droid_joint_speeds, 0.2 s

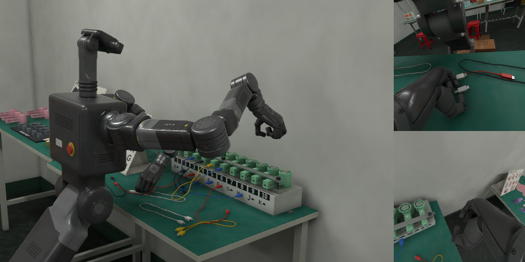R joints 114 76 -89 106 -107 90 -98, 472 -426 323, 14 26 -96, 65 -76 -10, 11, tips 18 28 107, 18 65 108, 7 44 74, -10 40 66, -21 40 60. L joints 88 23 -123 89 -53 77 88, 300 138 -4, -19 35 -92, 88 48 0, 10, tips 18 -29 106, 18 -65 107, 6 -43 74, -10 -41 66, -22 -39 60. Torso joints 295. Base. Camera -779 -1593 776, 60 76 -25, 78 -62 1

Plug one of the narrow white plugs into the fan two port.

[0.00, 0.00, 0.00, 0.00, 0.00, 0.00, 0.00, 0.88, 0.000, 0.000, 0.000, 0.000, 0.000, 0.000, 0.000, 0.000, 0.000, 0.000, 0.000, 0.000, 0.000, 0.000, 0.000, 0.00, 0.00, 0.00, -0.01, 0.00, 0.00, 0.00, 0.95, 0.006, -0.028, 0.000, 0.003, 0.025, 0.001, 0.000, 0.000, 0.000, 0.000, 0.000, 0.000, 0.000, 0.000, 0.000, 0.000, 0.000, 0.000, 0.00]
